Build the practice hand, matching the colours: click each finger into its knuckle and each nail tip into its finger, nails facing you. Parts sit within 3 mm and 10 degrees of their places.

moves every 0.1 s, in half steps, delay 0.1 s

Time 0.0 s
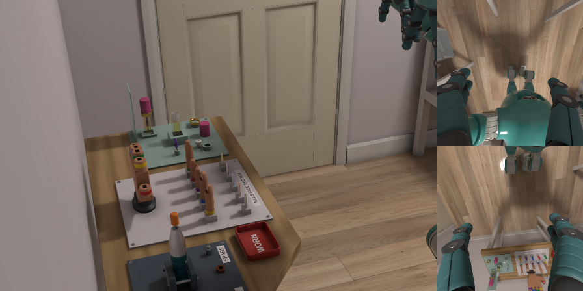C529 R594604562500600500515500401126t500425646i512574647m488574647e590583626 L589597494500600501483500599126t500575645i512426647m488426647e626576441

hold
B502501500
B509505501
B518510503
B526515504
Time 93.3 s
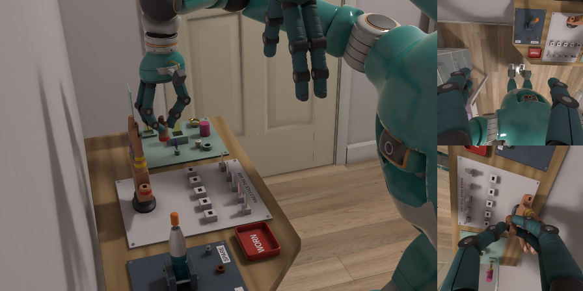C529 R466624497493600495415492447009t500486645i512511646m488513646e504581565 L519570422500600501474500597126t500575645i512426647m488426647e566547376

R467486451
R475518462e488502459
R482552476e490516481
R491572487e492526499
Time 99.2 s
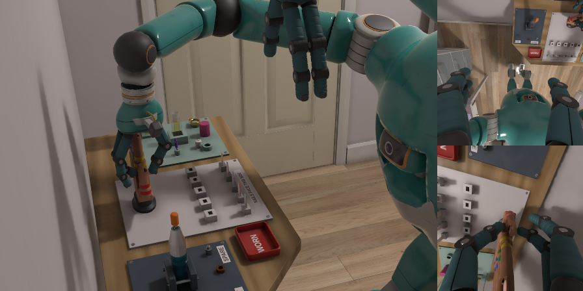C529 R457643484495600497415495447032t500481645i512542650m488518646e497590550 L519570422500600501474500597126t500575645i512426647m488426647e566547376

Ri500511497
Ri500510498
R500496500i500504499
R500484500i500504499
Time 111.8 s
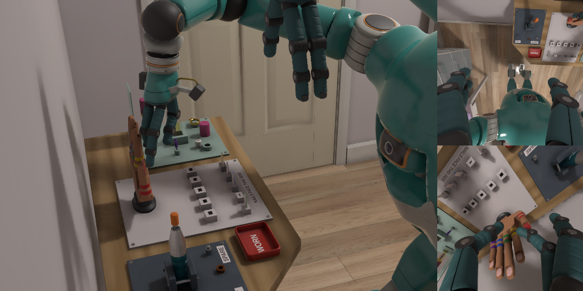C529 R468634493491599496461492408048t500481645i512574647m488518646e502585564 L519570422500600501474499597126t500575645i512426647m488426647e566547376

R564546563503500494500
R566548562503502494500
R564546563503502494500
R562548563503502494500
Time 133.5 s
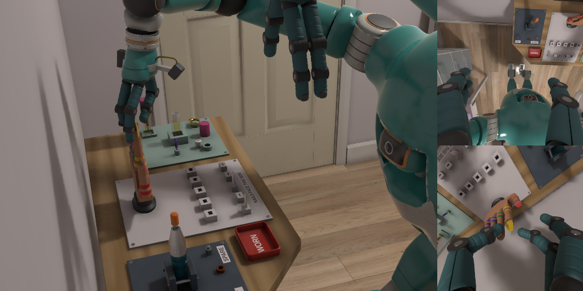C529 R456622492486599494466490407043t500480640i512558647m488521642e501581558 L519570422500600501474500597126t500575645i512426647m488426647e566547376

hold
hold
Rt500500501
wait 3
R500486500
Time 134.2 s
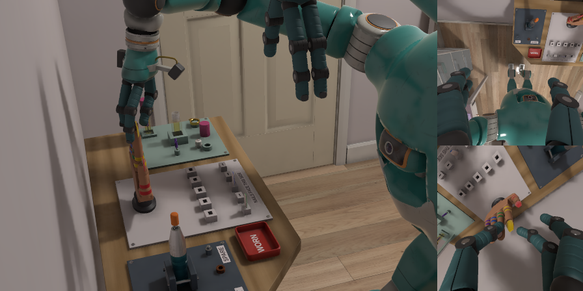C529 R456622492486599494466490407040t500481645i512558647m488518646e501581558 L519570422500600501474500597126t500575645i512426647m488426647e566547376

R500472502
R508466503
R519472508
R537496515502502498500
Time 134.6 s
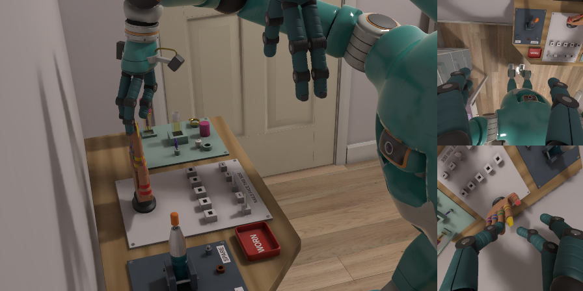C529 R457617493486599494466490407040t500481646i512558647m488518646e501580558 L519570422500600501474500597126t500575645i512426647m488426647e566547376

R554526521502502496500
R561550527501502494500
R565562528503504492500
R567566528503504492500e518514547
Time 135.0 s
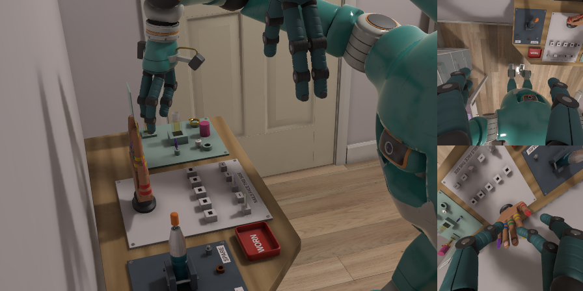C529 R467621497488599496464491407040t500481646i512558647m488518646e504581565 L519570422500600501474499597126t500575645i512426647m488426647e566547376

R567566528503502492500
R567566528503502492500
R565568528501502492500
R563568529501502492500
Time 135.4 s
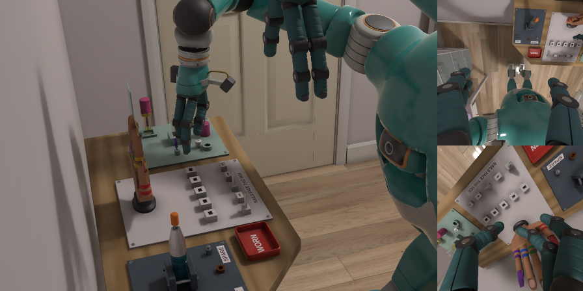C529 R482636503493600499462496408040t500481646i512558647m488518646e508585575 L519570422500600501474499597126t500575645i512426647m488426647e566547376

R563568527503504492500
R558570525503504494500
R548568520502502496500
R533562513500500496500e505516510
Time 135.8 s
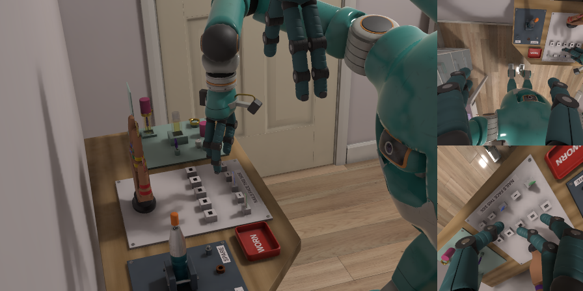C529 R496651509498600501459500409040t500481646i512558647m488518646e511589581 L519570422500600501474499597126t500575645i512426647m488426647e566547376

R515548507
R504532502
R500518500
R500510500
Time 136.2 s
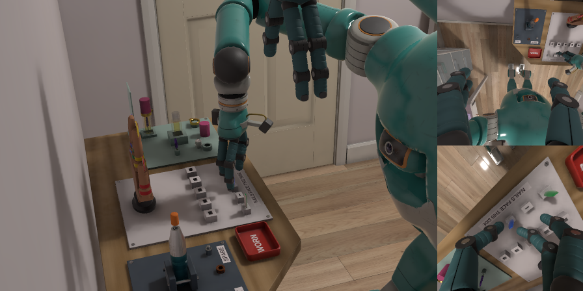C529 R501662510500600500459500409040t500481646i512558647m488518646e512593583 L519570422500600501474500597126t500575645i512426647m488426647e566547376

hold
R500502500
hold
hold
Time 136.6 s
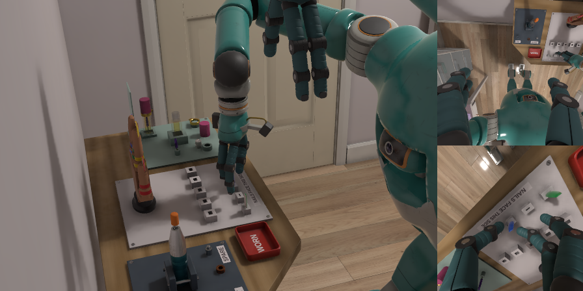C529 R501664510500600500459500409040t500481646i512558647m488518646e511593583 L519570422500600501474500597126t500575645i512426647m488426647e566547376

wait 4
Rt500504500m500497500
hold
hold
Rt500504499m500497500
Rt500505499m500497499
Rm500497499
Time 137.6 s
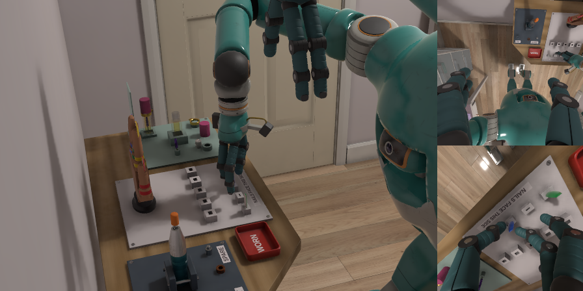C529 R501664510500600500459500409034t500485645i512558647m488515646e511593583 L519570422500600501474500597126t500575645i512426647m488426647e566547376

Rt500504499m500497499
Rt500504499m500497500
Rt500504499m500497500
Rt500504499m500497500
Rt500504499m500497499
Rt500504499m500496499
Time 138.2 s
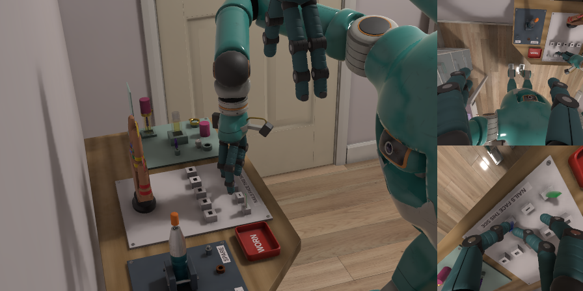C529 R501664510500600500459500409024t500493644i512558647m488510645e511593583 L519570422500600501474500597126t500575645i512426647m488426647e566547376

hold
Rt500503499m500496499
Rt500504499m500496498
Rm500496498
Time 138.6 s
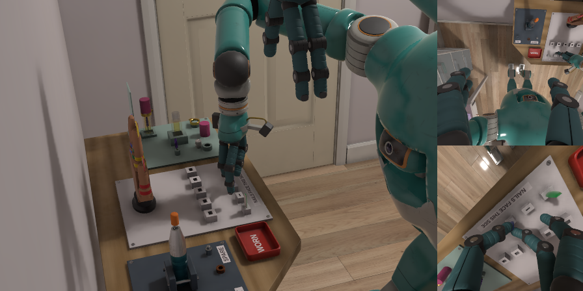C529 R501664510500600500459500409020t500496643i512558647m488508645e511593583 L519570422500600501474500597126t500575645i512426647m488426647e566547376

Rm500496498
hold
hold
R498486500t500502498
R496470500
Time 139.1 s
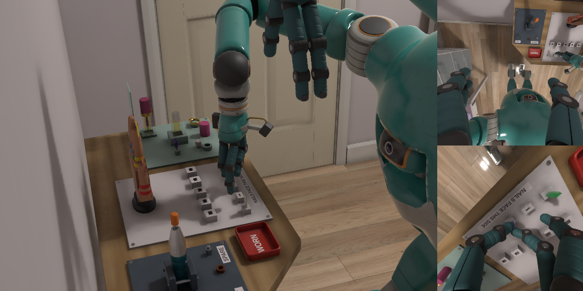C529 R501664510500600500459500409019t500497643i512558647m488508645e511593583 L519570422500600501474500597126t500575645i512426647m488426647e566547376

R482450498
R463436493500498502500
R449430492500498504500
R439428491498498504500
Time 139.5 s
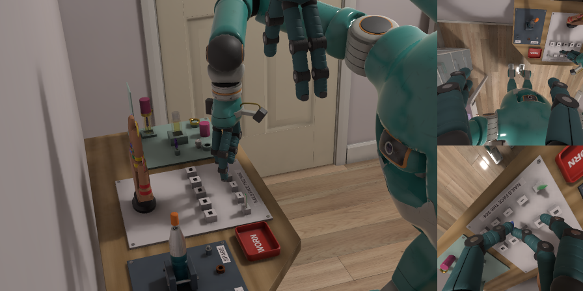C529 R496653510499600500460500408019t500497642i512558647m488508644e512590583 L519570422500600501474500597126t500575645i512426647m488426647e566547376

R433426490498496504500e492476481
R431428490498496504500e490474475
R433430490498498504500
R433430492498498504500
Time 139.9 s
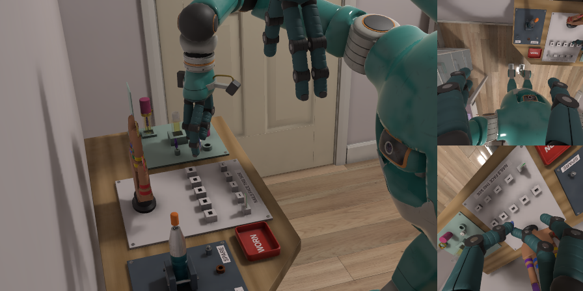C529 R482637508496600499462497408019t500497642i512558647m488508644e510585578 L519570422500600501474500597126t500575645i512426647m488426647e566547376

R431428492499498506500
R431428490499496506500
R437436490
R443444491500498504500
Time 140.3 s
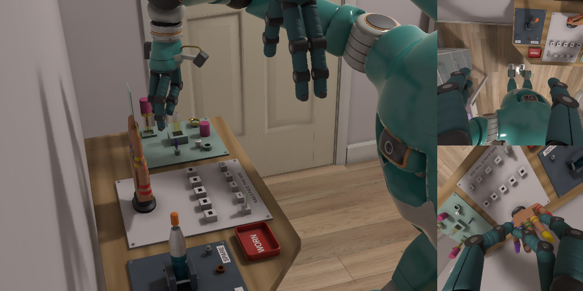C529 R467621506493600497464495407019t500497642i512558647m488508644e507581571 L519570422500600501474500597126t500575645i512426647m488426647e566547376

R455460494
R468478497500500504500
R482502498
R494522499
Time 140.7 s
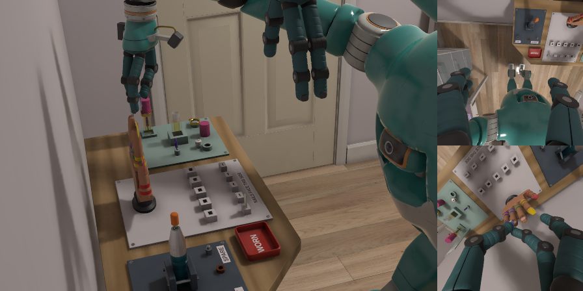C529 R457612505491600497465494406019t500497642i512558647m488508644e504579563 L519570422500600501474500597126t500575645i512426647m488426647e566547376

R500526500
R500518502
R500510502
hold
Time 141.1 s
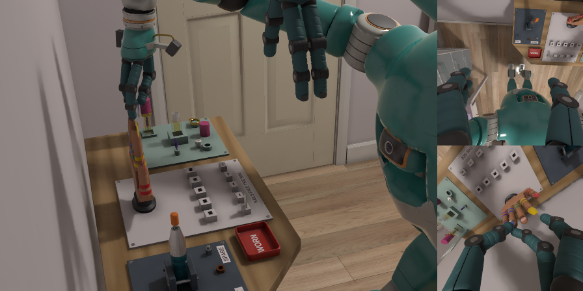C529 R456616505491600497465494406019t500497642i512558647m488508644e503581564 L519570422500600501474500597126t500575645i512426647m488426647e566547376

hold
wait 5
R496502498494506503500e505496508
R492504497493512507500
R490504497494510505500
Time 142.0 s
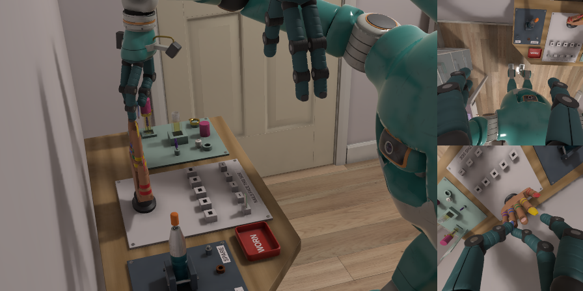C529 R456617505490599496463492407019t500497642i512558647m488508644e504581565 L519570421500600501474500597126t500575645i512426647m488426647e566547376

R490504497498504502500
R492506497
R496506498
R500506500
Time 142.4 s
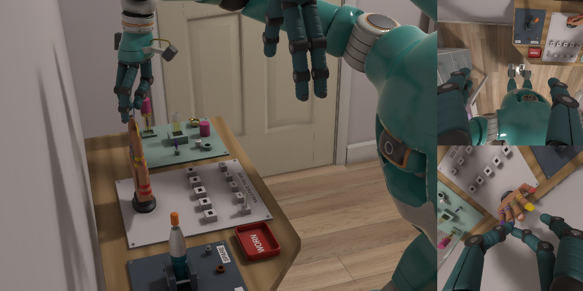C529 R454618504487599494460489409019t500497642i512558647m488508644e504581565 L519570422500600501474500597126t500575645i512426647m488426647e566547376

R500506502
hold
hold
hold
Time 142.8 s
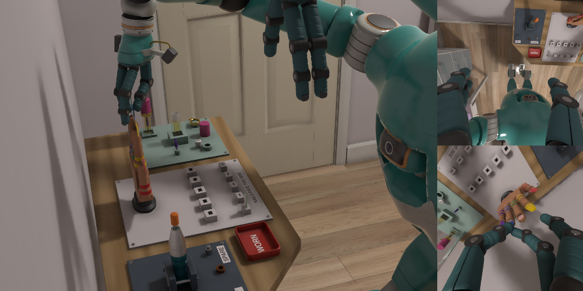C529 R454619504487599494460489409018t500497642i512558647m488508644e504581565 L519570422500600501474500597126t500575645i512426647m488426647e566547376

R502498500
R502494500
R502494502
R504494502
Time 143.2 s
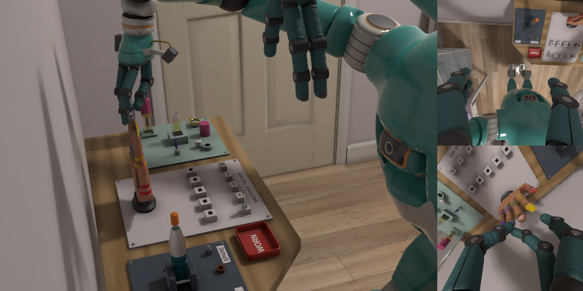C529 R454618504487599494460489409019t500497642i512558647m488508644e504581565 L519570422500600501474500597126t500575645i512426647m488426647e566547376

R500498500
R496500498
R496504498
R498506500
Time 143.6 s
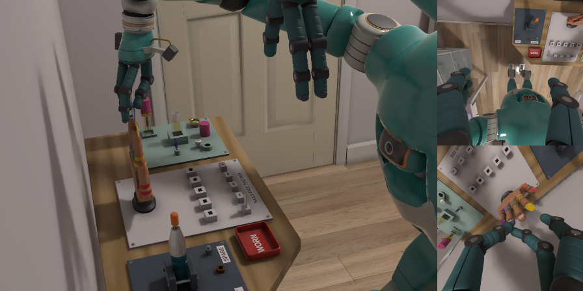C529 R454618504487599494460489409019t500497642i512558647m488508644e504581565 L519570422500600501474500597126t500575645i512426647m488426647e566547376

R498506500
R500506500
R500504500
hold
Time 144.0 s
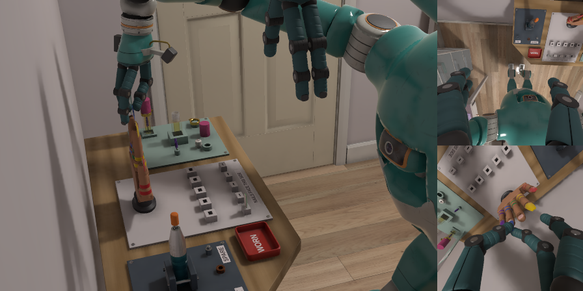C529 R454619504487599494460489409018t500497642i512558647m488508644e504581565 L519570422500600501474500597126t500575645i512426647m488426647e566547376

hold
R498504496m500490498
R497506494m500486496
R498510496t500503499m500482494
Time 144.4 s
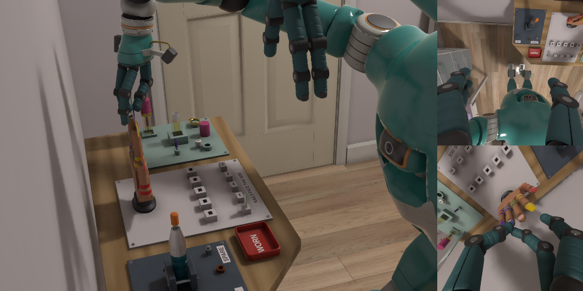C529 R453619504487599494460489409018t500497642i512558647m488507644e504582565 L519570422500600501474500597126t500575645i512426647m488426647e566547376

R498514498t500504500m500481491
R500518500m500481489
R500520500t500506499m500483489
R498516502
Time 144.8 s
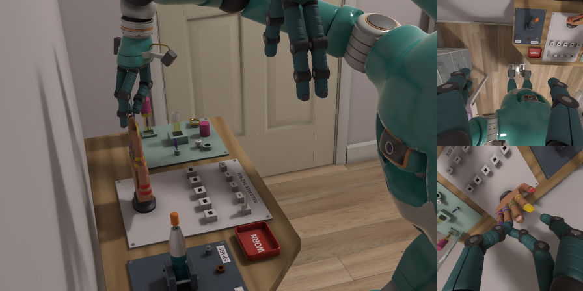C529 R453620503486599494460489409017t500495644i512558647m488502644e503582565 L519570422500600501474499597126t500575645i512426647m488426647e566547376

R496512502
R498502502
R498500502t500504497m500501499
R498500502t500506495m500501498
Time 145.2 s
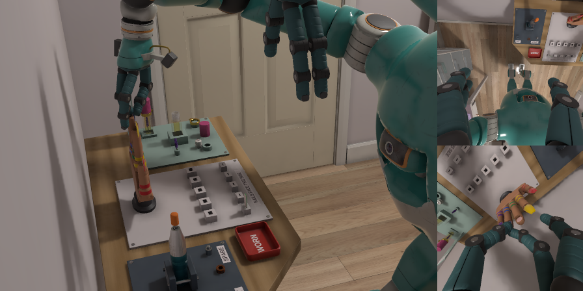C529 R453620503487599494460489409017t500495644i512558647m488502644e503582565 L519570422500600501474500597126t500575645i512426647m488426647e566547376

Rt500507493m500500497
R500498500t500507493m500496495
Rt500506495m500493495
Rt500493499m500506499
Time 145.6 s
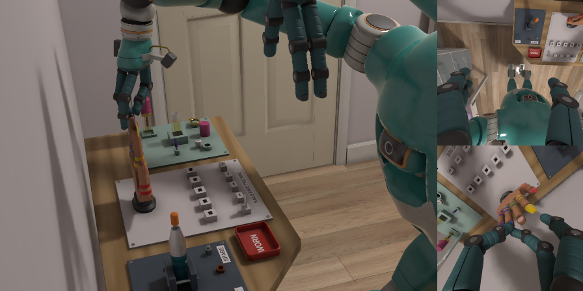C529 R453621504487599494459490409017t500498640i512558647m488506643e503582565 L519570422500600501474500597126t500575645i512426647m488426647e566547376

Rt500482501m500514500
Rt500482501
R500500500t500482502m500515502
Rt500495503m500505503
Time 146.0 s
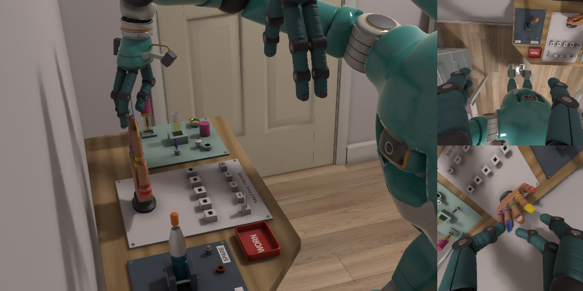C529 R453620503487599494460489409039t500482641i512558647m488518642e503582565 L519570422500600501474500597126t500575645i512426647m488426647e566547376

Rt500501504m500499504
hold
Rt500503502
hold
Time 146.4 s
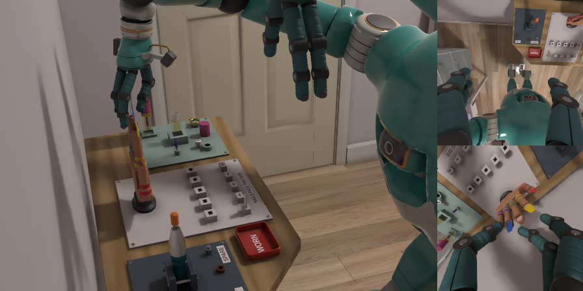C529 R453620503487599494460489409042t500480645i512558647m488520647e503582565 L519570422500600501474500597126t500575645i512426647m488426647e566547376

Rm500499500
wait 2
R500486500
R502470500
R514468495
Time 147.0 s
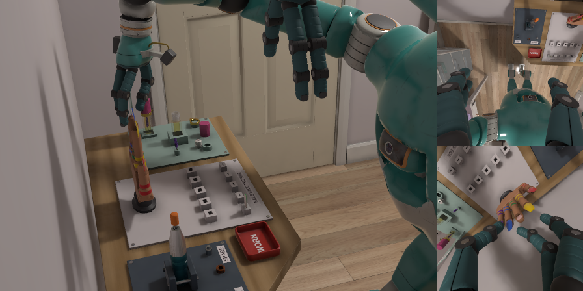C529 R453618504487599494460489409040t500481645i512558647m488518647e503582565 L519570422500600501474500597126t500575645i512426647m488426647e566547376

R527480492502500498500
R547508488502500496500e507492509
R565534482502500496500
R575552481502500496500
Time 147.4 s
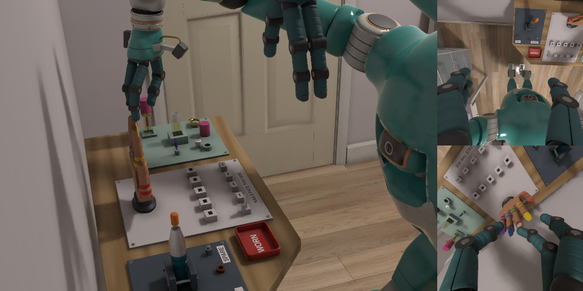C529 R461617501489599495459491409040t500481645i512558647m488518647e504580565 L519570422500600501474500597126t500575645i512426647m488426647e566547376

R577562481503500494500
R575566481503500494500
R574566479501500494500
R575566481501500494500
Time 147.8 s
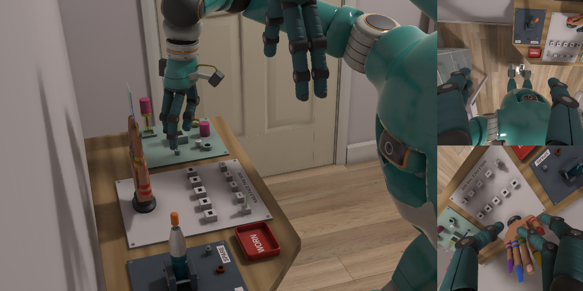C529 R478631497492600498459494409040t500481645i512558647m488518647e505583568 L519570422500600501474500597126t500575645i512426647m488426647e566547376

R575566481503500494500e493512495
R574566479503500494500
R574566479501498492500
R571568482501498492500
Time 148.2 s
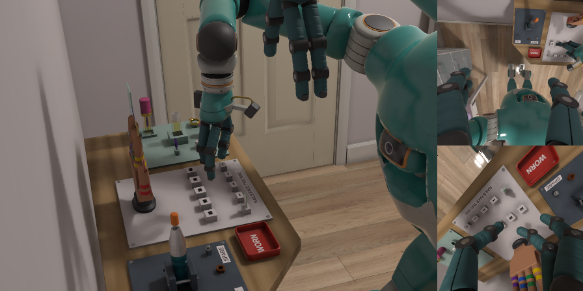C529 R494645492496600500459498409040t500481645i512558647m488518647e503586567 L519570422500600501474500597126t500575645i512426647m488426647e566547376

R561566485501500494500
R543560490
R524550496
R508534497
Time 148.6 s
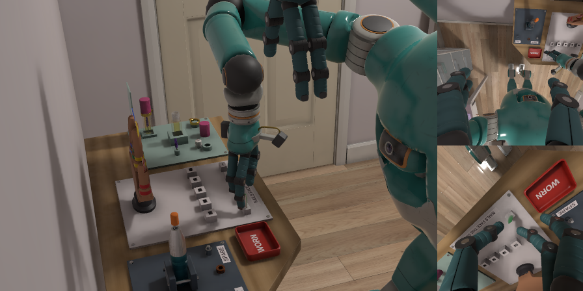C529 R506659489500600501459500409040t500481645i512558647m488518647e500593563 L519570422500600501474500597126t500575645i512426647m488426647e566547376

R502520498
R500510500
R500504500502500500500
hold
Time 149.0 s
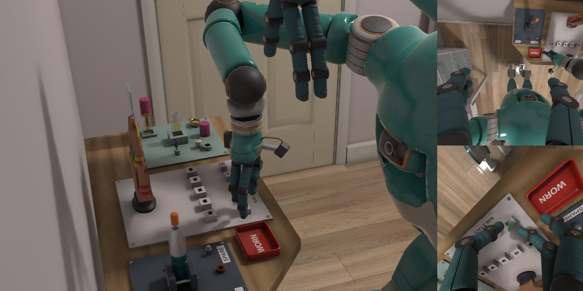C529 R506663489500600501459500409040t500481645i512558647m488518647e499596562 L519570422500600501474500597126t500575645i512426647m488426647e566547376

R500500500
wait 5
Rt500503500m500496499
hold
Rt500503500
Rt500504500m500497500
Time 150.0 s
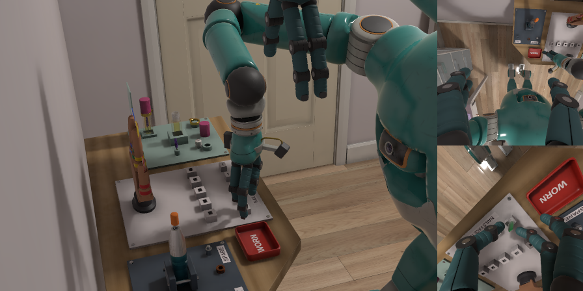C529 R506663489500600501459501409037t500483645i512558647m488516646e499596562 L519570422500600501474500597126t500575645i512426647m488426647e566547376

Rm500497500
Rt500504499m500497499
Rt500505499m500496499
hold
Rt500504499m500497500
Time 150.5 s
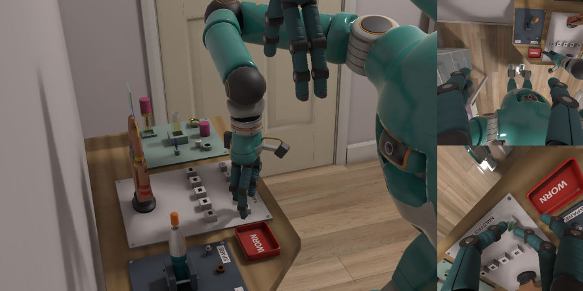C529 R506663489500600501459501409030t500488645i512558647m488512645e499596562 L519570422500600501474500597126t500575645i512426647m488426647e566547376

Rt500504499m500497500
Rt500504499m500497499
Rt500504499m500496499
Rt500504499m500496499
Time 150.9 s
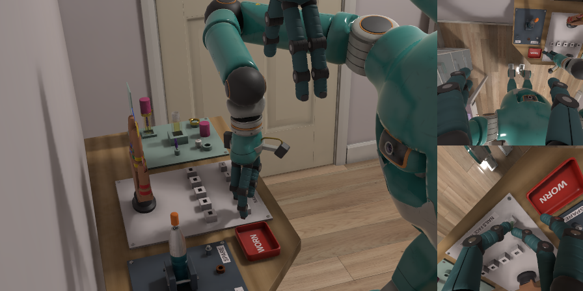C529 R506663489500600501459501409022t500493644i512558647m488508645e499596562 L519570422500600501474500597126t500575645i512426647m488426647e566547376

Rt500504499
Rt500504499m500496498
Rt500504498
Rt500505498
